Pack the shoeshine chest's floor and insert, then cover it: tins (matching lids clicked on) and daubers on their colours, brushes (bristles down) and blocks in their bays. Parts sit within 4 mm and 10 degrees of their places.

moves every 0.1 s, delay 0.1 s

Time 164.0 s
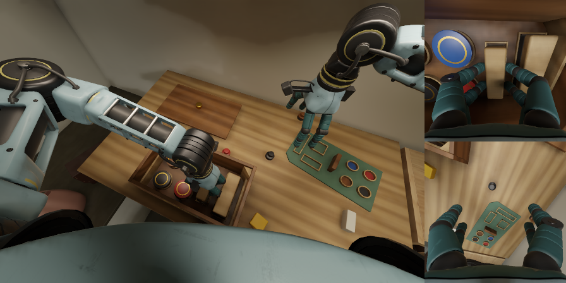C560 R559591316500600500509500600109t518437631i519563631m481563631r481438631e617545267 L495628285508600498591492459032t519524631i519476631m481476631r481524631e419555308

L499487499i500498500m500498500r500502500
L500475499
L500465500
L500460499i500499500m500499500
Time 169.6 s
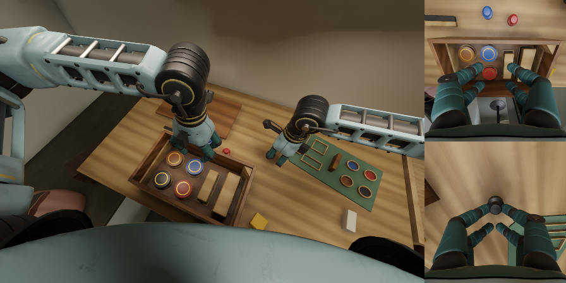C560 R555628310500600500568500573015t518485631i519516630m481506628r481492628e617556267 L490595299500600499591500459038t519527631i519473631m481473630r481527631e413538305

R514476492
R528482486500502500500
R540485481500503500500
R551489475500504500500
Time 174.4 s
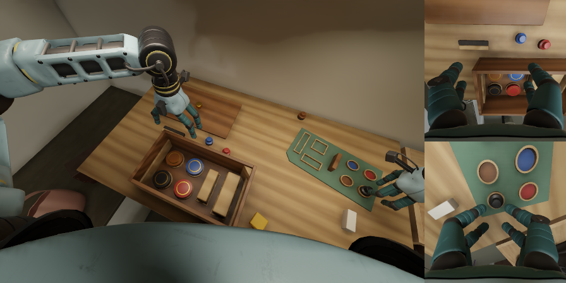C560 R623623278501600501581498558029t518478631i519523631m481520631r481480630e620549203 L472603327500600499591500458108t518562631i519438631m481438631r481562631e401545299

R449477521 L481523528
R442479524 L484525523
R439481525500500501500 L486527518
R439483524 L489529514
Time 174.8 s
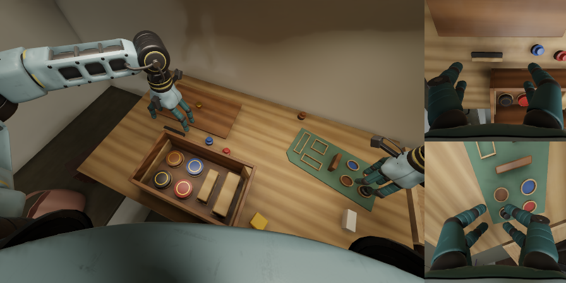C560 R605614286502600500581498558028t518478631i519523631m481522631r481479631e624549214 L465612338500600499591500458108t518562631i519438631m481438631r481562631e400549299

R438483525 L492532511
R438483525500500501500 L495533507
R438483525 L496532504
R438484525 L498526501501500500500e505507503
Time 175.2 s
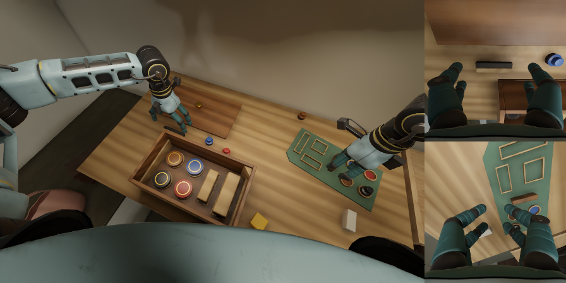C560 R584608295501600500581499558028t518478631i519523631m481522631r481479631e626550235 L463623342500600499591500458108t518562631i519438631m481438631r481562631e401554299

R437484525e487497572 L499518500e503503502
R437484525e480494572 L499509499e503501502
R438483525500500501500e472492571
R439484525e467492566 L499500498
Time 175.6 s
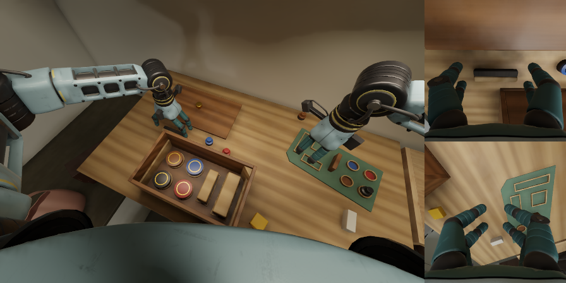C560 R562602304501600500581499558028t518478631i519523631m481522631r481479631e621548260 L463629342499600500591501458108t518562631i519438631m481438631r481562631e402554300

R441484524
R448486521
R457488517
R470492512
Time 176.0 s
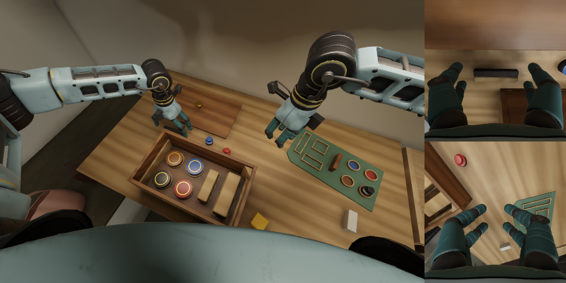C560 R543597312501600499581499558028t518478631i519523631m481522631r481479631e609545278 L463629342500600500591500458108t518562631i519438631m481438631r481562631e402554299

R480494507
R490497503
hold
hold
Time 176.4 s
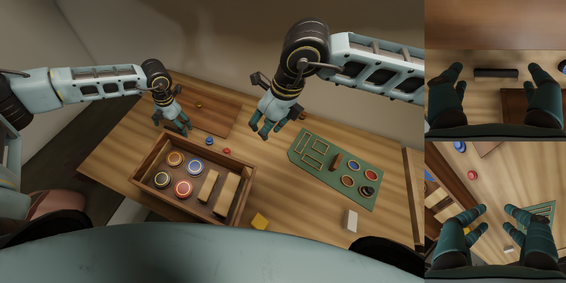C560 R536595315501600500581500558028t518478631i519523631m481522631r481479631e605545282 L463629342500600500591500458108t518562631i519438631m481438631r481562631e402554299

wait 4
R501500499
hold
hold
hold
L501502499
L501505499
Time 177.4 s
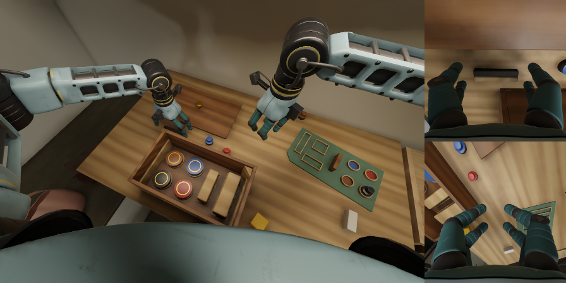C560 R536595315500600500581500558028t518478631i519523631m481522631r481479631e605545282 L463629342500600500591500458108t518562631i519438631m481438631r481562631e402554299

L501509499
L500511499
L500511499
L500510499
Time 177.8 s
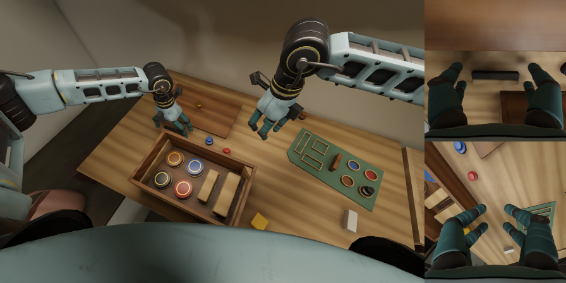C560 R536595315500600500581500558028t518478631i519523631m481522631r481479631e605545282 L463632342500600500591500458108t518562631i519438631m481438631r481562631e403556300

hold
hold
L500500499
hold
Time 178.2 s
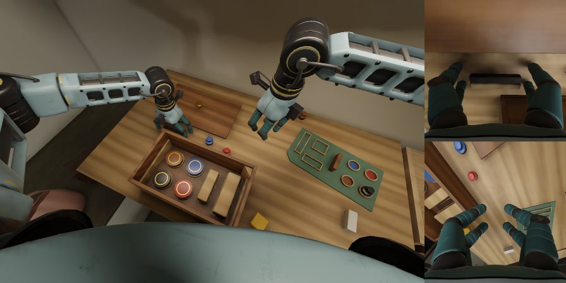C560 R536595315500600500581500558028t518478631i519523631m481522631r481479631e605545282 L463635342500600500591500458108t518562631i519438631m481438631r481562631e403556300

hold
R499496500500503503500t500499500m500501500r500499501 L500500499t500490500i500510500m500511500r500490500
R497493501500506507500 Lt500496501i500506502m500506502r500494502
R494486501500512514500r500499500 Lt500497500i500504500m500503500r500497500
R491480502499518521500 Lt500496499i500503499m500503499r500497499
R487472503497526529500 Lt500497499i500502499m500502499r500498499
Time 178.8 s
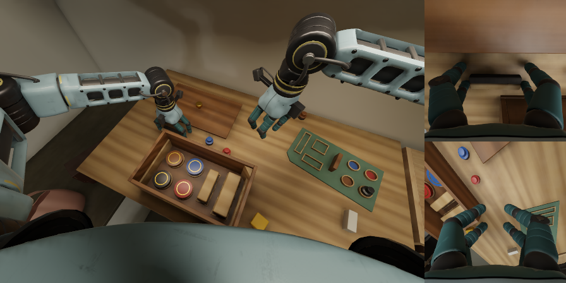C560 R535592315490600500586508551029t518477631i519523631m481523631r481478631e608545279 L463635342500600500591500458096t519557632i519444632m481444632r481556632e403556300

R485467504494530535500 Lt500496499i500503499m500503499r500497499
R484466505491530536500 Lt500499501i500502501m500503501r500498501
R485468505490527534500e518508475 Lt500495501i500508501m500508501r500492501
R487474504489522529500e513506481 L500495499t500499500i500501500m500503500r500497500
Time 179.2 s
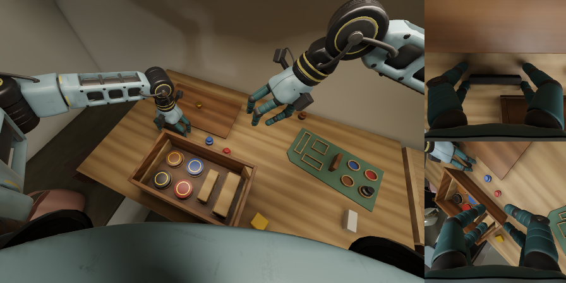C560 R529582317457590503588541523029t518477631i519522631m481523631r481478631e614548272 L463635342500600500591500458089t519552631i519447631m481445631r481555631e403556300

R489479503490517524500e510504485 L500488499m500503500r500496500
R492485501493511517500 L500476499500495498500m500504500r500496500
R495490500495507511500 L500466499499488495500
R497495499497503506500 L501456498498479491500m500505500r500495500
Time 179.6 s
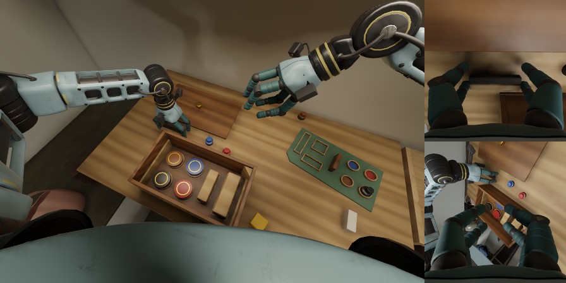C560 R525574319432573506573568496029t518477631i519522631m481523631r481477631e618550265 L463630342501600500592499461086t519551631i519449631m481446631r481554631e401554299

R499498499 L502451497497472488500m500505501
R499499499500500501500 L505450496495466487500m500506501r500494501
L507452495493464486500
L510455493491464486500m500507501r500493501
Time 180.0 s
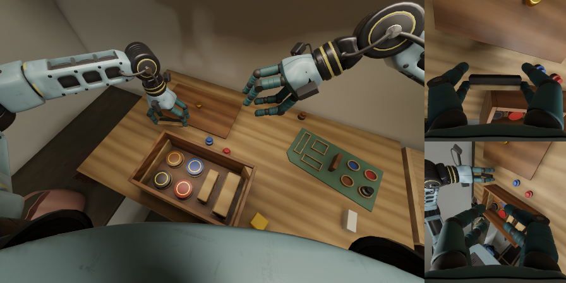C560 R524573319429570506570571494029t518477631i519522631m481523631r481477631e618550265 L465613341515599499599485494087t519551631i519448631m481446630r481554630e395550294

L512459492489465485500
L515465491488467486500m500508501
Re499500502 L517470490488469487500r500492501e494493494
L519474489488471488500m500509501
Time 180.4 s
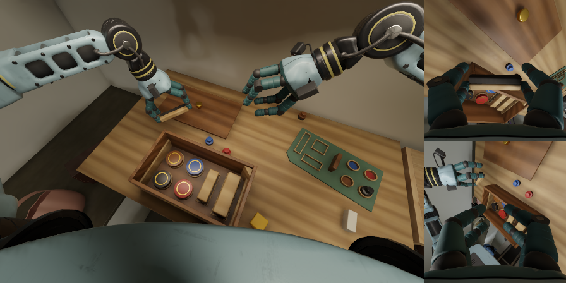C560 R524573319429570506570571494029t518477631i519522631m481523631r481477631e618550265 L469600338533595497588471537087t519551631i519448631m481446630r481554630e392548291

L520478488487472489500
L523482486486473489500r500491502
L526486485485473489500m500510502
L532490482482472487500r500490502
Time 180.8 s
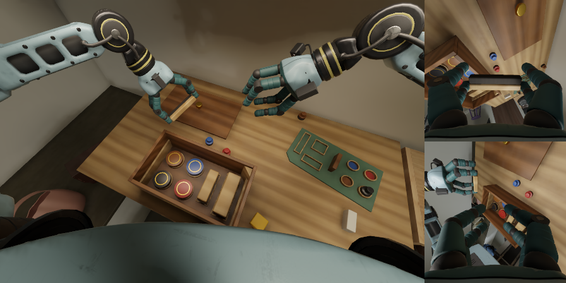C560 R524573319429570506570571494029t518477631i519522631m481523631r481477631e618550265 L477592334546589496566469569087t519551631i519448631m481446630r481554631e391547290

L537493479479470486500
L542495477477469486500m500511501r500489501
L544497475477471487500
Re500501501 L540500477479477489500r500489501e508502508
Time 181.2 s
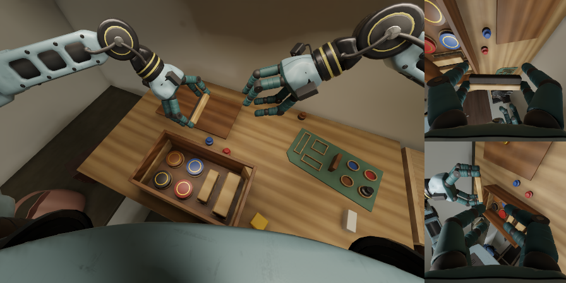C560 R524573319429570506570571494029t518477631i519522631m481523631r481477631e618550265 L490590327561579495532482593087t519551631i519448631m481447631r481553631e392549291

L534503480483483491500m500512501r500488501
L524505486489489494500
L515506491494493496500
L507505495m500513501r500487501
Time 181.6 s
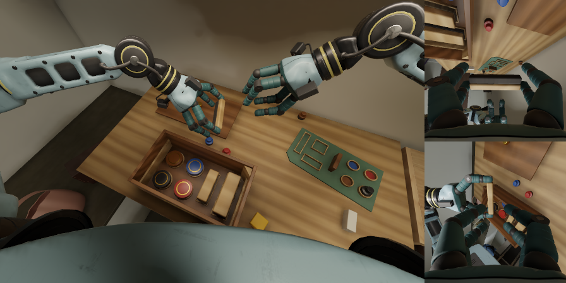C560 R524573319429570506570571494029t518477631i519522631m481523631r481477631e618550265 L501590322569572493512497599087t519551631i519448631m481447631r481553631e394549293

hold
hold
L500500499500500500500
Lm500514501r500486501
hold
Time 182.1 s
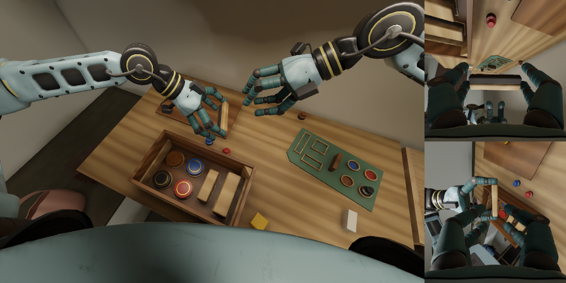C560 R524573319429570506570571494029t518477631i519522631m481523631r481477631e618550265 L503591321570571494509500600087t519551631i519448631m481447631r481553631e394549294

hold
R496503499 Lm500515501r500485501
R492508499
R483516499501501501500
R477522500501502501500 Lm500516501
R473525500 Lr500484500
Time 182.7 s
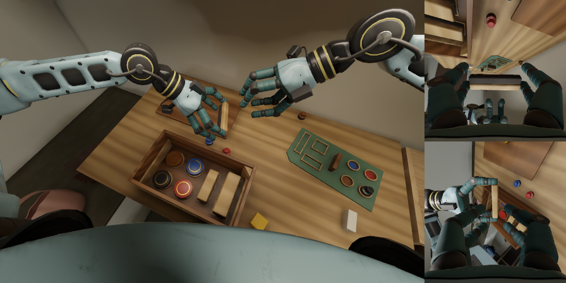C560 R520576319429570507570571494029t518477631i519522631m481523631r481477631e617552268 L503591321570571494509500600087t519551631i519448631m481447631r481553631e394549294

R474524501
R478520500
R483515500 Lm500517501r500483501
R489511500501500500500
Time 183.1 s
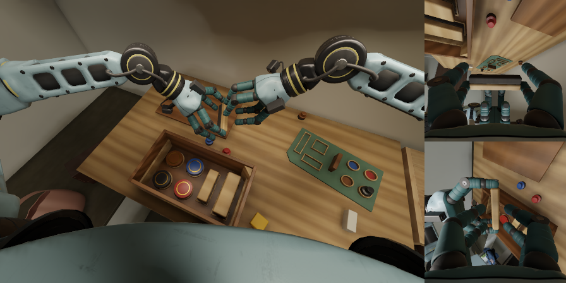C560 R513584320429570508569572493029t518477631i519522631m481523631r481477631e614554272 L503591321570571494509500600087t519551631i519448631m481447631r481553630e394549294

R492508500
Lm500518501
Lr500482501
hold
